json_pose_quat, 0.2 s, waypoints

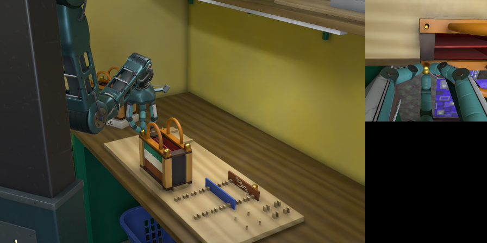R 448 1 173, -1 0 -100, -92 -40 1, 13, tips 0 -15 153, 13 8 153, -13 7 152. Base. Camera -843 -684 813, 85 36 -39, 38 -92 -1
{"arm": {"position": [0.448, 0.001, 0.173], "rotation": [0.002, 0.836, -0.549, -0.006], "gripper": 0.013, "thumb": [0.000, -0.015, 0.153], "index": [0.013, 0.008, 0.153], "middle": [-0.013, 0.007, 0.152]}, "base": [0.000, 0.000, 0.000]}

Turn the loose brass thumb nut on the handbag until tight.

{"arm": {"position": [0.447, 0.001, 0.177], "rotation": [0.003, 0.902, -0.432, 0.001], "thumb": [0.000, -0.015, 0.152], "middle": [-0.012, 0.007, 0.152]}}
